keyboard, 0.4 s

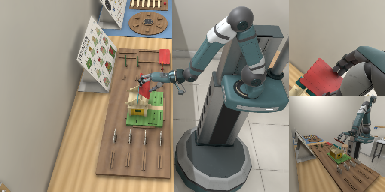R 16 1029 933, -64 77 3, -77 -64 3, 52, tips 15 12 125, 21 78 126, 4 80 126. Base. Camera 1258, 1 76 65, 100 -1 0

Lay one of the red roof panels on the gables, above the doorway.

> f30 x15
